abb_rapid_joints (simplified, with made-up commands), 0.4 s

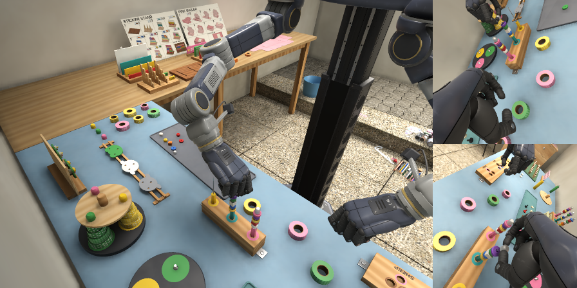R joints -1 76 -74 33 105 -71 -71, 588 70 957, 0 2 -100, -12 99 2, 2, tips 18 34 106, 19 57 108, 7 44 66, -10 41 60, -21 40 54. L joints 76 50 -69 90 76 -80 -47, 472 320 942, 1 -2 -100, -66 75 -2, 9, tips 17 -30 107, 18 -64 108, 6 -44 74, -10 -40 66, -21 -39 59. Torso joints 631. Base. Camera 907 356 1444, -53 -58 -62, -74 67 0
T_ROB_R: MoveAbsJ [-0.9,75.8,-73.5,33.2,104.5,-71.4,-71.2], v10, fine, tool0;
T_ROB_R: g_MoveTo 2.0;
T_ROB_R: Set_thumb [18.0,33.7,106.2];
T_ROB_R: Set_index [19.0,57.5,108.0];
T_ROB_R: Set_middle [6.6,43.9,66.4];
T_ROB_R: Set_ring [-9.9,41.5,59.7];
T_ROB_R: Set_little [-21.3,40.3,54.2];
T_ROB_L: MoveAbsJ [75.8,49.8,-68.7,89.9,76.0,-79.6,-47.1], v10, fine, tool0;
T_ROB_L: g_MoveTo 9.3;
T_ROB_L: Set_thumb [17.4,-29.7,106.7];
T_ROB_L: Set_index [17.9,-64.2,107.7];
T_ROB_L: Set_middle [5.8,-43.8,73.9];
T_ROB_L: Set_ring [-9.5,-40.2,65.6];
T_ROB_L: Set_little [-21.4,-38.7,59.4];
Set_torso [630.9];
Set_base [0.0,0.0,0.0];

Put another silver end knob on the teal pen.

T_ROB_R: MoveAbsJ [-0.6,74.8,-73.5,33.6,104.2,-70.9,-71.4], v30, fine, tool0;
T_ROB_R: g_MoveTo 0.3;
T_ROB_R: Set_thumb [18.4,36.3,105.1];
T_ROB_R: Set_index [18.9,55.1,106.5];
T_ROB_R: Set_middle [6.6,43.9,67.0];
T_ROB_R: Set_ring [-10.0,41.7,59.5];
T_ROB_R: Set_little [-20.6,40.3,54.5];
T_ROB_L: g_MoveTo 9.1;
T_ROB_L: Set_index [17.6,-63.9,107.7];
T_ROB_L: Set_middle [5.7,-43.8,74.1];
T_ROB_L: Set_ring [-9.5,-40.1,65.6];
T_ROB_L: Set_little [-20.8,-39.1,59.1];
Set_base [0.0,-0.1,0.0];
